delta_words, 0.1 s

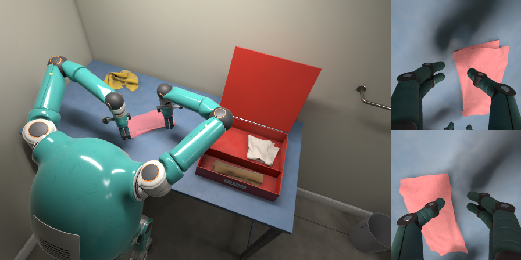R -70 981 793, 3 100 8, 25 7 -97, 39, tips 0 -29 146, 12 28 146, -12 27 147. L -270 980 718, 4 100 7, -24 -6 97, 40, tips 0 29 145, 12 -27 147, -12 -28 146. Base. Camera 1053, 6 79 61, 100 -7 0

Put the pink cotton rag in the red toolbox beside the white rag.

R left 9 up 7 near 2 tipnear 1 cw 9 tipleft 1 close 1t500500500i500500500m500500500 L left 5 up 8 away 21 tipnear 1 cw 8 tipleft 1 close 1t500500500i500500499m500500500 B500500500
